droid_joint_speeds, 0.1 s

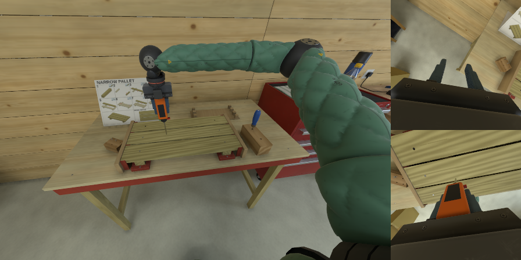R joints 105 24 -94 107 -76 89 80, 677 61 242, -1 -1 -100, 4 -100 1, 42. L joints 83 110 -65 129 -98 77 41, 499 662 302, 51 18 -84, 34 -94 0, 46. Torso joints 602. Base. Head -9 39. Camera 144 -8 552, 76 -12 -63, -16 -99 0

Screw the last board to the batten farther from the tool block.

[0.01, -0.42, -0.02, -0.38, 0.03, -0.04, 0.03, 0.71, 0.00, 0.00, 0.00, 0.01, 0.00, 0.00, 0.01, 0.58, 0.003, 0.000, 0.000, 0.00, 0.00, 0.00]
